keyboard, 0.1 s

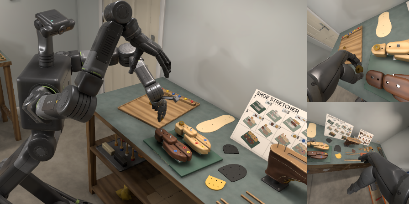R 9 445 1047, 0 100 0, 100 0 5, 96, tips 15 -12 123, 21 106 124, 4 106 125, -13 107 122, -28 104 102. L 86 877 1470, 0 100 1, -28 1 -96, 21, tips 15 -28 124, 24 -63 125, 6 -65 125, -10 -42 56, -22 -41 51. Base. Camera 1022, 3 47 88, 100 -6 0

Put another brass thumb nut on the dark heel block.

L> d2 f12 s7 q1 x15
